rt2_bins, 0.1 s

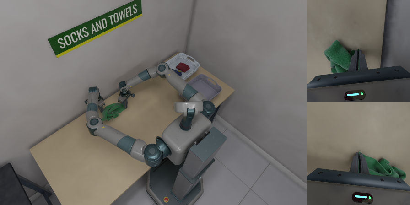R 658 41 15, -2 7 -100, -28 96 7, 5. L 758 222 16, -6 -1 -100, 99 10 -6, 4. Base. Camera -237 527 1487, 42 -39 -82, -66 -75 1

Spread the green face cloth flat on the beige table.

0 129 127 130 128 127 129 246 128 127 130 128 128 128 243 128 128 128
